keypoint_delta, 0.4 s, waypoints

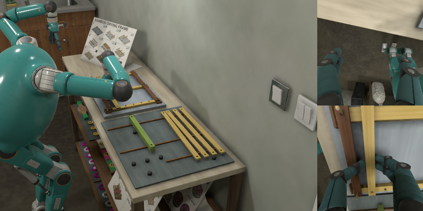R -248 910 1741, 2 100 7, 92 -5 39, 22, tips 0 -19 144, 12 20 146, -12 19 146. L -631 767 2163, 0 100 0, 51 0 -86, 126, tips 0 75 145, 12 -74 147, -12 -74 147. Base. Camera 958, 0 48 88, 100 0 0

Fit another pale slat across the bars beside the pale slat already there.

R518463483496501499504501502t500499501i500499500m500501500 B500500500
